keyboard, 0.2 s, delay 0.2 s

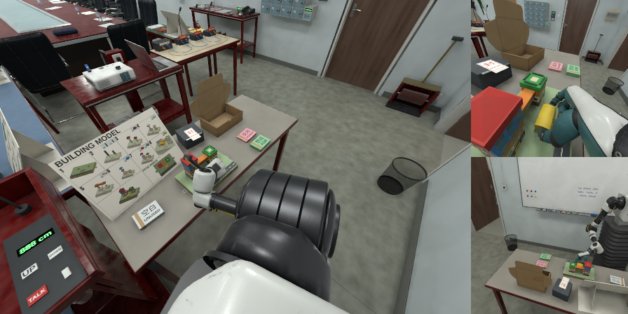R -116 674 523, -33 86 38, 65 -9 76, 28, tips 15 17 124, 15 76 125, 6 45 63, -10 43 56, -22 41 51. Base. Head -65 48. Camera 729, 0 75 67, 100 0 0

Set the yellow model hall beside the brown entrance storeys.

> a3 f1 x15
